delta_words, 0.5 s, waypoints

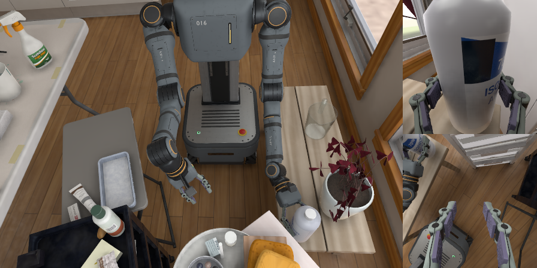R -85 820 356, 34 93 -13, -85 25 -47, 48. L 264 1003 287, 29 11 -95, -96 0 -30, 79. Camera 1107, -8 81 58, 100 9 0

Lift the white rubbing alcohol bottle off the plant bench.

R right 0 L up 8 tipaway 0 close 12
